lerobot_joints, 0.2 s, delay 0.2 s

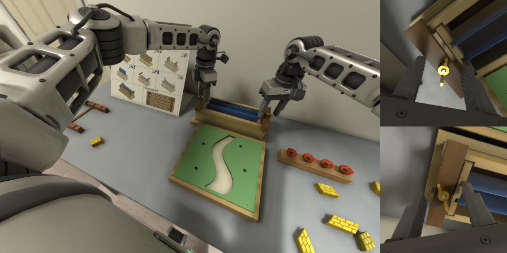R joints 88 6 -86 47 -94 91 -168, 577 -59 965, 0 -1 -100, -49 87 -1, 46. L joints 99 26 -109 62 -75 80 166, 571 196 965, 0 -1 -100, -74 -68 1, 46. Torso joints 425. Base. Head 26 47. Camera 112 34 1298, 61 30 -73, 44 -90 0
{"right_j1.pos": 87.9, "right_j2.pos": 5.9, "right_j3.pos": -86.4, "right_j4.pos": 47.5, "right_j5.pos": -94.2, "right_j6.pos": 91.4, "right_j7.pos": -167.8, "right_grip.pos": 42, "left_j1.pos": 99.2, "left_j2.pos": 26.5, "left_j3.pos": -109.4, "left_j4.pos": 62.3, "left_j5.pos": -75.0, "left_j6.pos": 80.2, "left_j7.pos": 165.7, "left_grip.pos": 42, "t1.pos": 425.3, "forward.pos": 0.0, "left.pos": 0.0, "turn_left.pos": 0.0, "pan.pos": 25.8, "tilt.pos": 47.1}

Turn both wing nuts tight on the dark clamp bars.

{"right_j1.pos": 87.9, "right_j2.pos": 6.0, "right_j3.pos": -86.4, "right_j4.pos": 47.8, "right_j5.pos": -94.2, "right_j6.pos": 91.4, "right_j7.pos": -167.8, "right_grip.pos": 28, "left_j1.pos": 99.3, "left_j2.pos": 26.8, "left_j3.pos": -109.4, "left_j4.pos": 62.9, "left_j5.pos": -75.1, "left_j6.pos": 80.1, "left_j7.pos": 166.1, "left_grip.pos": 28, "t1.pos": 425.4, "forward.pos": 0.0, "left.pos": 0.0, "turn_left.pos": 0.0, "pan.pos": 25.8, "tilt.pos": 47.1}
